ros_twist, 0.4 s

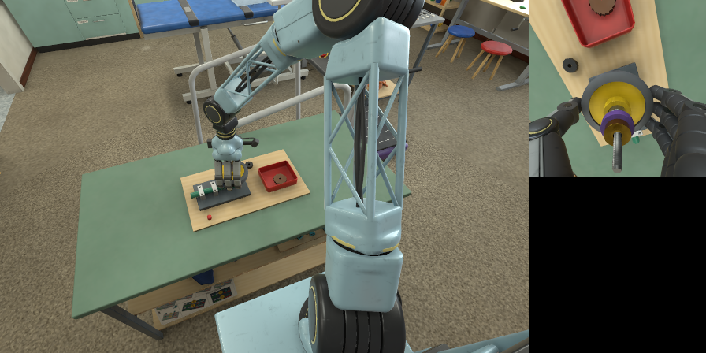R 644 77 910, 0 1 -100, -94 35 0, 115, tips 0 -70 176, 30 60 178, 0 68 178, -30 59 178. Base. Head -20 50. Camera 12 177 1630, 60 -22 -77, -34 -94 0

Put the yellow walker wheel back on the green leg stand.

twist: {linear: {x: -0.006, y: -0.008, z: 0.000}, angular: {x: 0.00, y: 0.00, z: 0.00}}
gripper: {position: 0.100}
thumb: {thumb_x: 0.000, thumb_y: 0.000, thumb_z: 0.000}
index: {index_x: 0.000, index_y: 0.000, index_z: 0.000}
middle: {middle_x: 0.000, middle_y: 0.000, middle_z: 0.000}
ring: {ring_x: 0.000, ring_y: 0.000, ring_z: 0.000}
cmd_vel: {linear: {x: 0.000, y: 0.000}, angular: {z: 0.000}}
head: {pan: 0.00, tilt: 0.00}
